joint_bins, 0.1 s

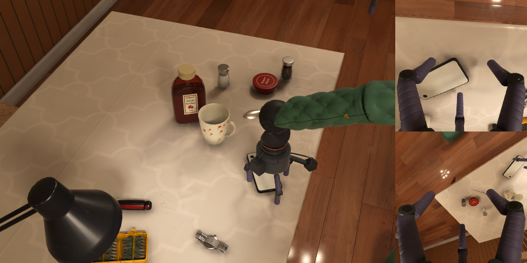R joints -9 16 16 75 -20 77 15, 553 -189 382, 0 0 -100, 0 100 0, 102. L joints 1 70 3 54 -27 57 46, 689 172 19, -3 4 -100, -51 86 5, 102. Torso joints 203. Camera 566 884 973, 29 -63 -72, -93 -37 -5

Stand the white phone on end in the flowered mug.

128 128 128 128 128 128 128 255 128 129 128 127 128 128 128 255 128
